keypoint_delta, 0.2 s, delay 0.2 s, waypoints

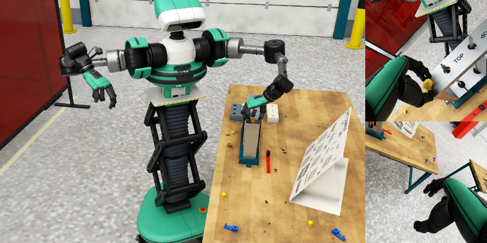R -310 661 1350, -2 100 2, 84 2 -54, 68, tips 15 5 124, 24 88 125, 6 88 125, -9 40 66, -21 39 59. L 309 790 1445, 0 100 2, 92 1 -39, 28, tips 14 -25 124, 24 -68 125, 7 -69 125, -10 -40 64, -21 -38 58. Base. Camera 1012, 0 49 87, 100 0 0

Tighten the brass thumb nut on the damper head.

R499499501504501497497501502t500500500m500500500r500500500l501500500 L502500503489500540503500456t500500500i500500500r500500502l500500501 B500500500
